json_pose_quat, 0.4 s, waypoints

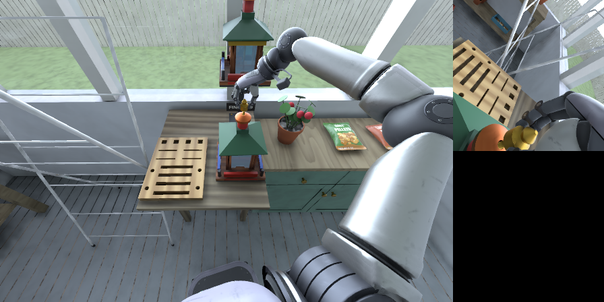R 548 -199 1113, 0 0 -100, 49 87 0, 19, tips 13 23 104, 20 55 106, 5 54 105, -8 36 47. Base. Head -15 51. Camera 125 -22 1438, 61 -17 -78, -27 -96 0
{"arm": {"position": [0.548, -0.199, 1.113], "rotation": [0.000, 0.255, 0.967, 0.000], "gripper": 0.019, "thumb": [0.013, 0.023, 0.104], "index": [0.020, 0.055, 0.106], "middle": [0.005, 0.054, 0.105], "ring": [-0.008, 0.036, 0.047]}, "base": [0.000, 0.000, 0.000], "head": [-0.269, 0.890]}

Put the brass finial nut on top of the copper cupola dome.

{"arm": {"position": [0.548, -0.199, 1.106], "rotation": [-0.020, 0.256, 0.966, 0.007], "gripper": 0.004, "thumb": [0.013, 0.035, 0.101], "index": [0.019, 0.049, 0.104], "middle": [0.005, 0.049, 0.103]}}
